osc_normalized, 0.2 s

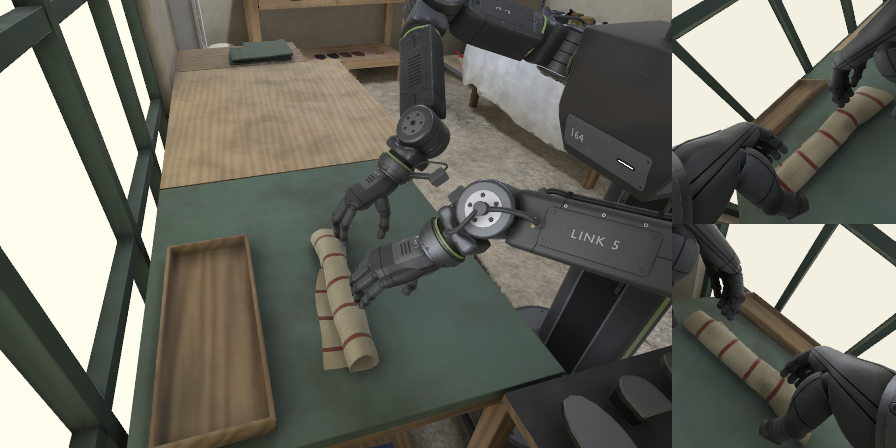R 573 1 76, 8 13 -99, 99 6 9, 56, tips 12 5 104, 18 73 105, 3 73 105, -10 73 103, -23 74 92. L 584 139 89, 5 -14 -99, -97 22 -8, 55, tips 13 -6 104, 18 -73 105, 3 -73 106, -10 -74 102, -23 -75 91. Base. Camera 751 518 527, -19 -77 -61, -97 25 0

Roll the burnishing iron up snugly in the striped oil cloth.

[0.000, 0.000, 0.000, 0.000, 0.000, 0.000, -0.38, 0.000, 0.000, 0.000, 0.000, 0.000, 0.000, 0.000, 0.000, 0.000, 0.000, 0.000, 0.000, 0.000, 0.000, 0.000, 0.000, 0.000, 0.000, 0.000, 0.000, 0.000, -0.36, 0.000, 0.000, 0.000, 0.000, 0.000, 0.000, 0.000, 0.000, 0.000, 0.000, 0.000, 0.000, 0.000, 0.000, 0.000, 0.000, 0.000, 0.000]
